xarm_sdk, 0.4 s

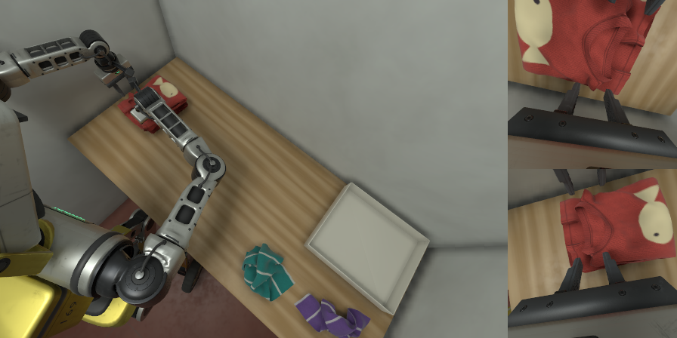R 515 120 878, 20 44 -88, 93 -35 4, 38. L 579 243 889, 4 -1 -100, -94 33 -4, 45. Base. Camera 163 -375 1653, 35 5 -94, 34 -94 8
right.set_servo_cartesian([515.4, 119.7, 878.1, 177.6, -28.6, 70.4])
right.set_gripper_position(296)
left.set_servo_cartesian([579.3, 242.8, 888.7, -177.7, 0.0, -109.5])
left.set_gripper_position(345)
base.move(0.0, 0.0, 0.0)

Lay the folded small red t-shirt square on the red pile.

right.set_servo_cartesian([514.0, 119.9, 876.7, 178.1, -28.8, 70.1])
left.set_servo_cartesian([578.0, 244.4, 887.5, -177.9, 0.1, -109.5])
base.move(-0.3, 0.0, 0.0)
